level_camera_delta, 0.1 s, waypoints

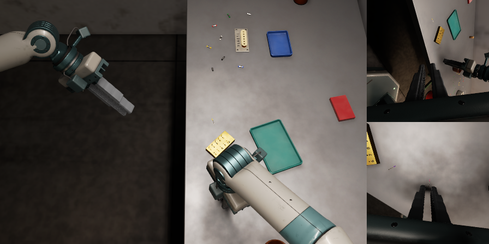R 92 1026 291, 0 100 0, 48 0 -88, 14. L -160 879 490, 64 71 -30, 71 -69 -11, 13. Camera 1050, -1 89 46, 100 2 0

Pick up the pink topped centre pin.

R500500500 L501500501
